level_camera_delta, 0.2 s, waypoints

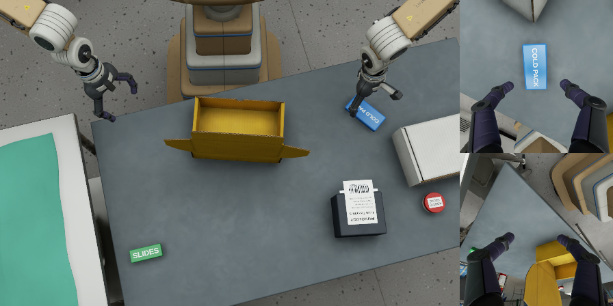R -277 1135 411, 25 96 -15, 57 -1 82, 74, tips 0 -46 146, 0 44 147. L 370 1207 446, 12 99 -11, -66 0 -75, 80, tips 0 49 146, 0 -47 147. Base. Camera 1280, 0 97 24, 100 0 0

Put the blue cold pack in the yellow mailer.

R500500500500500500501t500501500i500502500 L500500500500500500501t500500500i500499500 B500500500
